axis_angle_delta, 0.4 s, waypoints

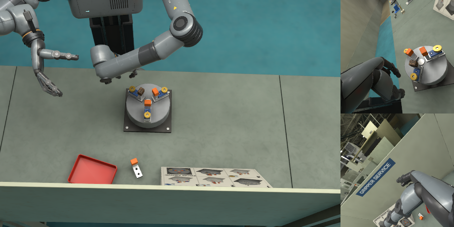R 517 -137 628, 47 85 -22, 81 -52 -28, 96, tips 17 -13 122, 29 106 123, 6 107 125, -18 107 121. L 316 36 228, -11 -14 -98, 18 -98 12, 19, tips 17 -22 123, 26 -71 125, 6 -44 75, -13 -40 67. Camera 1108 42 1641, -38 10 -92, 15 99 5

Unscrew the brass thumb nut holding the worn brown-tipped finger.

right position: 0.0 0.0 0.0
left position: 2.0 3.8 0.0; rotation: 0.79 -0.62 0.03 10.3; gripper: 1.9; thumb: 0.0 0.0 0.0; index: 0.0 0.0 0.0; middle: 0.0 0.0 -0.1; ring: 0.0 -0.1 0.0
